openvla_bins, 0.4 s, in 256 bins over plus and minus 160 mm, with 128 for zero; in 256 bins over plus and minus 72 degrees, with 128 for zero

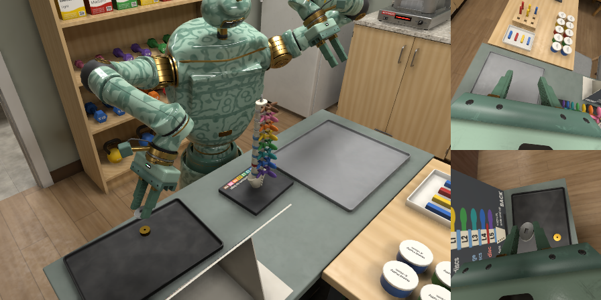R -191 133 760, -37 91 18, -72 -40 57, 30. L 341 -272 1010, 51 86 4, -67 43 -60, 53. Base. Camera 1503, -1 -81 -58

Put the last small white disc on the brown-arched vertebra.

160 119 96 125 90 103 46 128 128 128 128 128 128 122 128 128 128
